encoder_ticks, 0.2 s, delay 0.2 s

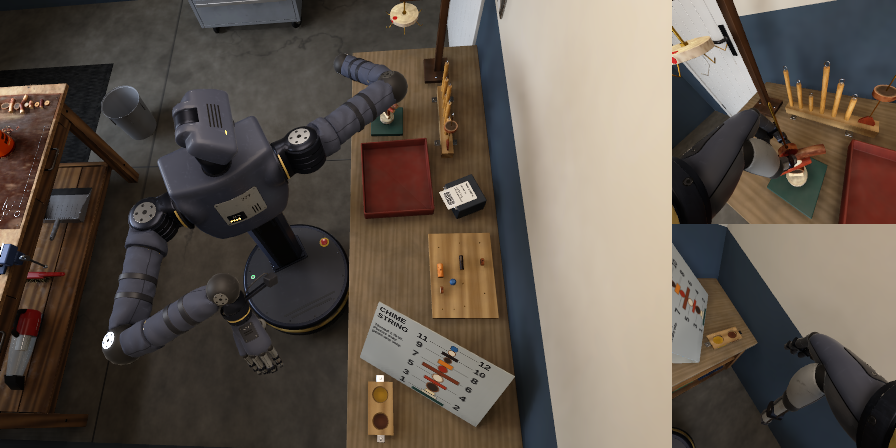R joints 93 31 -68 116 -115 105 -104, 496 -73 1263, 0 0 -100, 100 0 0, 96, tips 15 -12 123, 21 106 124, 4 106 125, -13 107 122, -28 104 102. L joints 106 103 102 89 -47 -85 -88, -231 633 979, 40 14 -91, 32 -95 -1, 6, tips 17 -32 125, 18 -59 126, 7 -45 63, -10 -43 56, -22 -42 51. Torso joints 822. Camera 783 125 2424, -39 7 -92, 43 90 -12
3109,2397,1277,3364,740,3240,865,96,15,-12,123,21,106,124,4,106,125,-13,107,122,-28,104,102,3256,3215,3206,3060,1515,1082,1051,6,17,-32,125,18,-59,126,7,-45,63,-10,-43,56,-22,-42,51,822

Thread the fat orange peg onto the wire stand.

3109,2396,1277,3364,740,3240,865,96,15,-12,123,21,106,124,4,106,125,-13,107,122,-28,104,102,3255,3215,3205,3060,1515,1083,1051,10,16,-29,124,16,-65,125,7,-44,73,-10,-41,61,-21,-40,56,822
